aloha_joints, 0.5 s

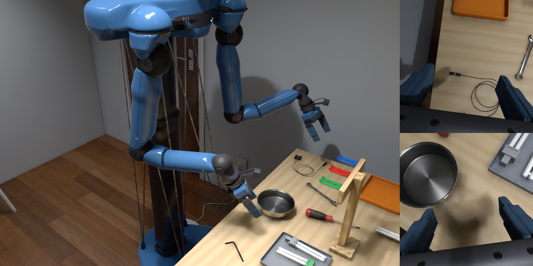R joints -18 -19 115 12 -64 155, 407 -62 96, 45 35 -82, 65 -76 3, 94. L joints 48 0 112 26 -86 130, 443 473 176, 59 0 -81, -8 -99 -6, 94. Torso joints 751. Base. Camera 878 -979 972, -55 68 -49, 78 62 -1
[0.839, 0.000, 1.956, 0.456, -1.509, 2.275, 1.00, -0.318, -0.327, 2.015, 0.217, -1.123, 2.707, 1.00, 0.751, 0.000, 0.000, 0.000]

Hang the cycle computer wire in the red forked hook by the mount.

[0.920, 0.045, 1.852, 0.502, -1.634, 1.848, 1.00, -0.317, -0.327, 2.015, 0.218, -1.123, 2.706, 1.00, 0.751, 0.000, 0.000, 0.000]
